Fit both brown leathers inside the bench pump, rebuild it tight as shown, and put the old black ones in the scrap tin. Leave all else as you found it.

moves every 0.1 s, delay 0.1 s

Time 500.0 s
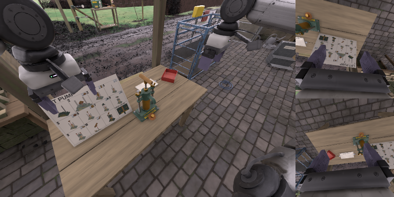C548 R562557347500600500425500434094e624525295 L446558299500600500425500434094e416526224

hold
R500498500 L500498500
R500492500e500492500 L500492500e500492500
R500484500e500483500 L500483500e500483500
R500476500e500477500 L500476500e500477500
R500472500e499475499 L500473500e501476500
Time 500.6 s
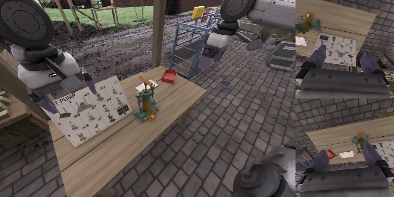C548 R562557347500600500425500434094e624526295 L446557298500600500425500434094e416527224

R500473500e499476499 L500474500e501476500
R500476500e499477500 L500476500e501477500
R500480500e500479501 L500479500e500479500
R500480500e500479500 L500479500e500479500
R500480500e500479500 L500480500e500479500
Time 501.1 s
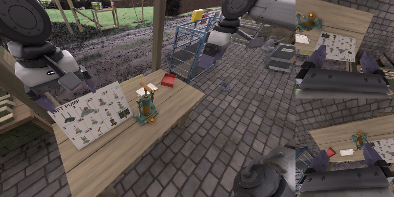C548 R562555347500600500425500434094e623525295 L446556298500600500425500434094e417526224

R500480500e500479500 L500480500e500479500
R500485500e501482501 L500485500e498481500
R500492500e502489502 L500492500e498488500
hold
hold
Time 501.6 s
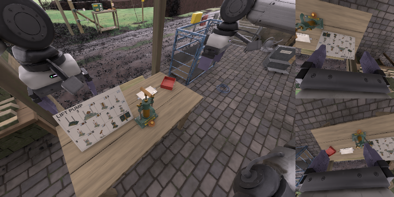C548 R562557347500600500425500434094e624525295 L446558298500600500425500434094e416526224

hold
hold
hold
B500497502
B500490505
B500481509
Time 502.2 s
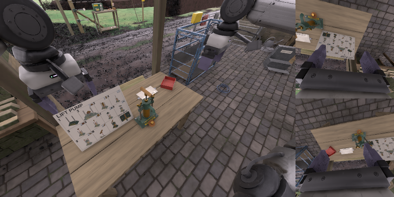C548 R562557347500600500425500434094e624525295 L446558298500600500425499434094e416526224

B500472513
B499464517
B498456520
B498449523
B497443527
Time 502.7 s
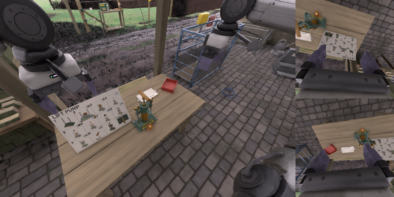C548 R562557347500600500425500434094e624525296 L446558298500600500425500434094e416526224

B496437530
B494433531
B491430532
B490429534
B489428535
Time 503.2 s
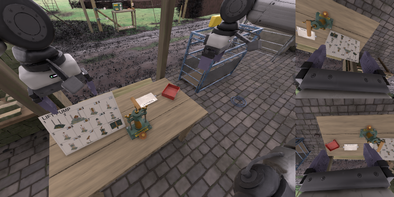C548 R562557347500600500425500434094e624525295 L446558298500600500425500434094e416526224

B486428534
B484429533
B484432532
B483436531
B482442529
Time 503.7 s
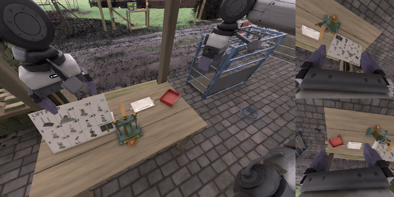C548 R562557347500600500425500434094e622525293 L446558298500600500425500434094e413526223

B483447527
B485453523
B486460520
B487468516
B490475513
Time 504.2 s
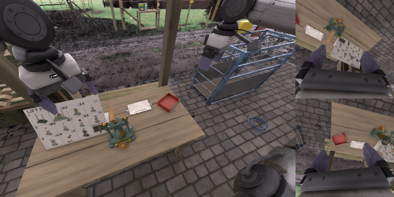C548 R562557347500600500425500434094e622525294 L446558299500600500425500434094e414526224

B493483509
B496492505
hold
hold
hold
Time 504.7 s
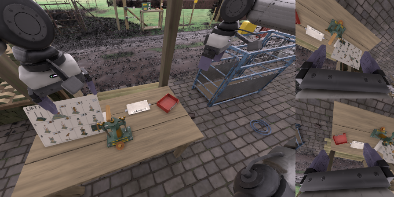C548 R562557347500600500425500434094e624525295 L446558298500600500425500434094e416526224

hold
hold
hold
R500502499500498500460 L499502501500500500482
R500515494502491502460 L494516507500501500500
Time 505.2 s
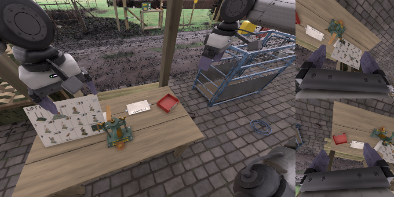C548 R562557347500600500425500434094e624525295 L446558299500600500425500434094e416526224

R499530488504482504460 L488532515500502500500
R497543482505473507500 L483546520500503500500
R495549480504468508500e526553502 L480552523500503500500e494529514
R493553479503465508460e520540496 L479558524500504500500e496531515
R492554479502464507460 L480559523501504500500e497534516
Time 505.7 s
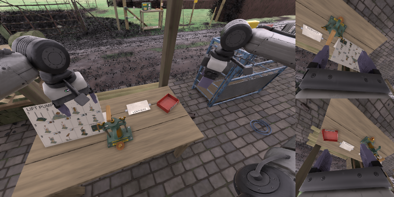C548 R561576340488599505459500409074e634544297 L438578307500600499422500437076e414536229

R490556480501463506463 L483560521501504500500e499534515
R488556481500463504500 L485557517501503500500
R485555484500463502500 L490543511500503500500
R482553487500463501500 L495527506
R479553491501463498500 L498512502
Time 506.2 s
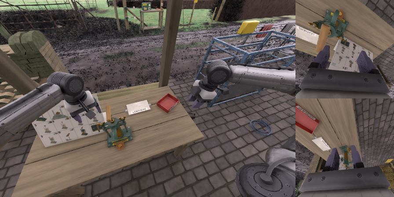C548 R554605330480598495524500403032e637554297 L431605316501600499418500442076e413553236

R475552495503464495500
R470549502506465492500
R465545508509466490500
R459541515513468489500
R454536521518470488500e441567530
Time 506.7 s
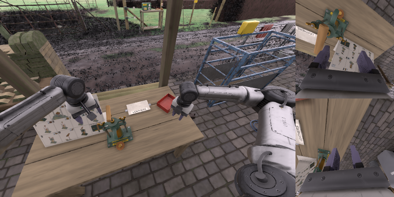C548 R539631330497600496578500437032e624580315 L431607316500600500418500442076e413555236

R452530522522472488500e440552524 L500500500
R451524520525473490500
R451518514526474492500
R451512509527475495500
R451506502528476497500
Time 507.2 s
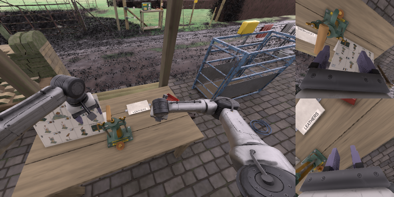C548 R514644340507592537599500483032e595607327 L431607316500600500418500442076e413555237

R451502496529476500500
R452496488530476503500
R453490481530477505500
R454483473530478507500
R453478467529478510500
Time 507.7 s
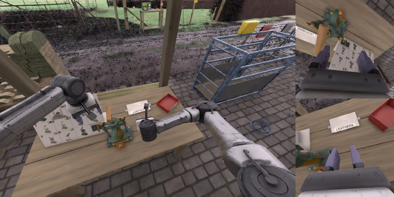C548 R489643334480561577597500525032e576616328 L431607316500600500418500442076e413555237

R452475464528478513500
R451474465527479515500
R450475472525480515500
R450478480522482515500
R461484492514488511500e478497500
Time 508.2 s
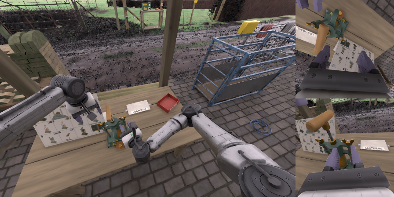C548 R463631317441512580581500559032e559621327 L431607316500600500418500442076e413555237

R476492502507494505500e487495502
R490497506502498502500e496496502
hold
hold
hold
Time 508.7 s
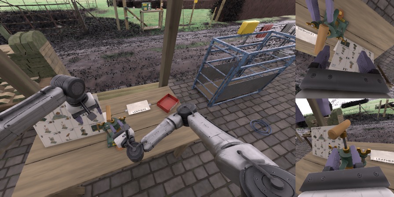C548 R454627317434500575575500566032e553620327 L431607316500600500418500442076e413555237

R493500509 L500513500
R486501518 L501525499
R481500523 L501528498
R481500522 L501519499
R485500517 L500511499
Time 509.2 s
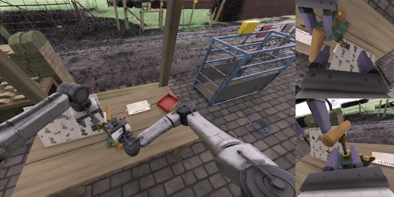C548 R448628324434500575575500566032e551619327 L431615316501600500418500442076e412559237

R490500512
R495500506
hold
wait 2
R501500500500500500468
hold
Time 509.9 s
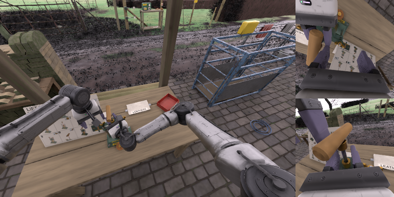C548 R445628328434500575575500566032e549617328 L431617316500600500418500442076e412560237

R500500500
hold
hold
hold
hold
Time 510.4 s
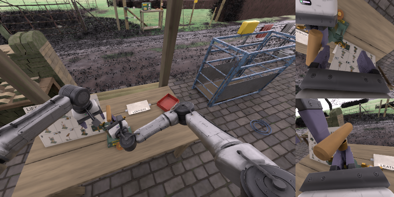C548 R445628328434500575575500566010e549617328 L431617316500600500418500442076e412560237

hold
L507500494
L520501482e493490491
L532500486
L540500506
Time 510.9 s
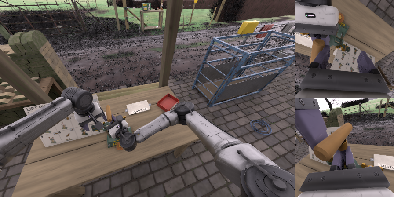C548 R445628328434500575575500566010e549617328 L436617311500600500419500442076e411559235

L530500527
L508500537
L483500537
L473500536
L470500521
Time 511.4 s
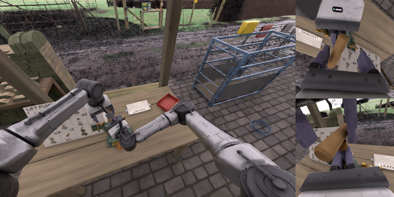C548 R445628328434500575575500566010e549617328 L440617327501600499419500442076e425564247

L463500495e486498490
L470500474501500501500
L494500465
L519500464
L528500464
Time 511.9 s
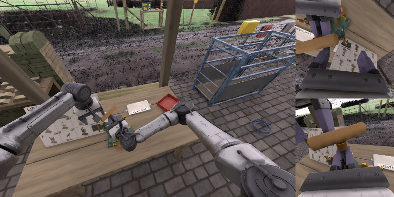C548 R445628328434500575575500566009e549617328 L431617319500600500418500442076e416562240

L530500479e494489492
L536499505
L529499527
L506500537
L482500537
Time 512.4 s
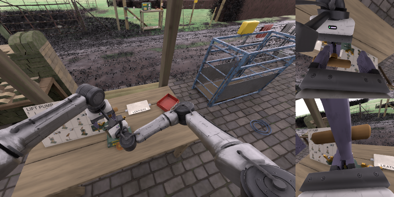C548 R445628328434500575575500566009e549617327 L446617318500600500418500442076e416558240

L473500536
L469500520
L463500495e486499490
L470500474e466489475
L495500465
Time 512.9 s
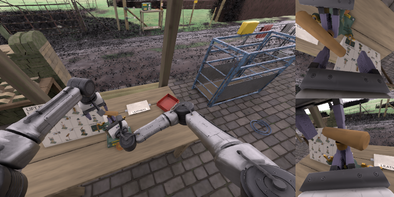C548 R445628328434500575575500566009e549617328 L429617324500600500419500442076e420562243

L519500464
L528500464
L531499479
L537499505e516496513
L529500527
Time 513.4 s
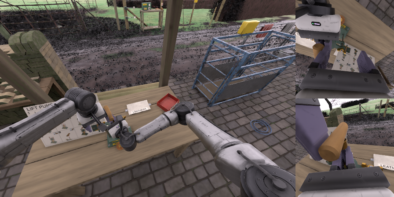C548 R445628328434500575575500566009e549617328 L440617311500600500418500442075e411558235

L505500536
L482500537
L473500536
L470500521
L463500495e486500491
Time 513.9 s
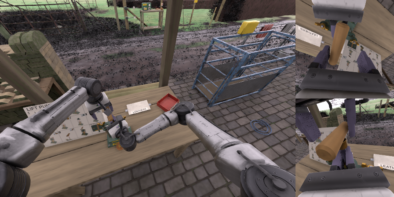C548 R445628328434500575575500566009e549617328 L438617329500600500418500442076e425563247

L470500474e465491474
L495500464e463486470
L519500463e472484475
L527500464
L530500479
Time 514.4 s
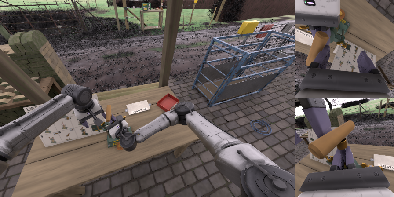C548 R445628328434500575575500566009e549617328 L434617315500600500418500442076e413559238

L537499505
L530499527
L505500536
L492501531
L501501523
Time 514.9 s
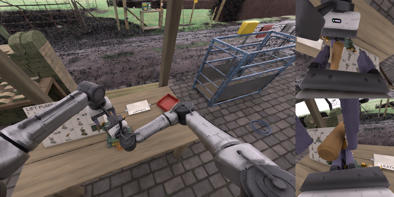C548 R445628328434500575575500566009e549617327 L444617321500600500419500442076e419560243

L511501514
L508501506
hold
hold
hold
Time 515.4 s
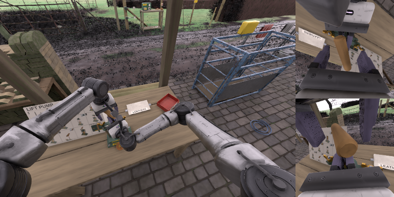C548 R445628328434500575575500566009e549617328 L446617326500600500418500442076e426563247

R500500500500500500523 L500500500500500500460
R500500500 L500500500500500500460
L500500500500500500460
L500500500500500500460
L500500500500500500460
L500499500500500500460
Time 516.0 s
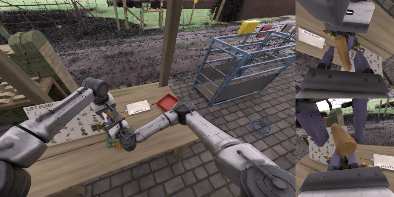C548 R445628328434500575575500566023e549617328 L446617326500600500418500442051e426563247

L500499500500500500460
L500500500500500500462
hold
hold
hold
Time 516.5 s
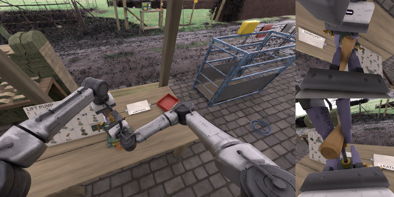C548 R445628328434500575575500566032e549617328 L446617326500600500418500442022e426562247

hold
R504500495 L500499500500497500500e501496500
R511500487 L500497500500492500500e502494501
R518500479 L500491500500490500500
R523500475e509504499 L500483500500493500500
R527500469e510506498 L494482496500497500500
R532500463e511510496 L484488488
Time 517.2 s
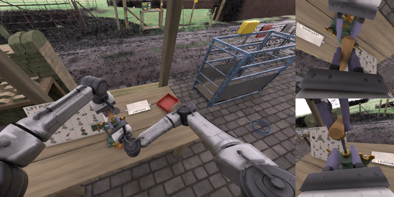C548 R451628321434500575575500566032e552619327 L447614326500600500425500434022e426560247

R531512464 L473504477
R522533473 L466521471
R512551484 L463534469e464512474
R505560492 L464540470e468514474
R502562497 L465541470
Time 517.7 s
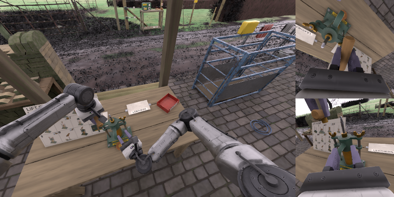C548 R464639306434500575575500566032e557628322 L433619315500600500426500433022e412560237

R501560500e499520484 L465543471500499500500
R500549499e497515487 L465542471
R500532500e497510491 L466543472
R500516500 L467543473
R500506501 L467544473
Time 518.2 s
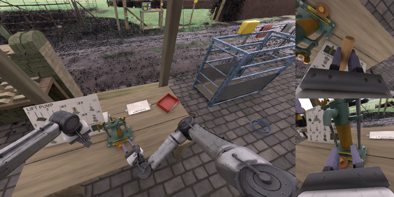C548 R464666305434500575575500566032e557637315 L415641300500600500426500433022e398570224

L468545473
L468546474e490521482
L470547475
L471548477
L476548480
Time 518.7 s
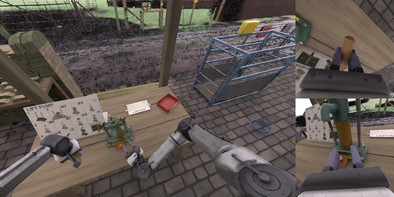C548 R464668305434500575575500566032e557638314 L397668285500600500426500433022e392586212

L483543485
L491534492
L497525498
L499516501e505508505
L500510501
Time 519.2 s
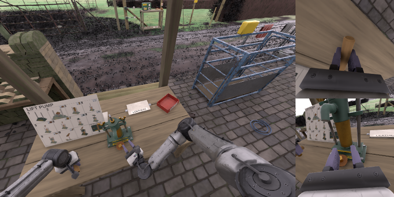C548 R464668305434500575575500566032e557638314 L390685280500600500426500433022e393596210

L500505500
hold
hold
R500500500500500500484 L500501500500500500512
hold
hold
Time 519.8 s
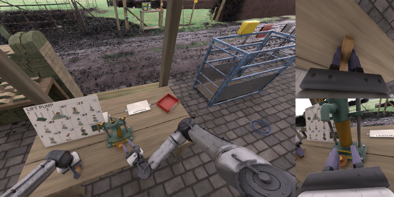C548 R464668305434500575575500566032e557638314 L390688280500600500426500433022e394597211

hold
hold
hold
R503498498496500496500 L500494500
R507494495489500490500 L500486500
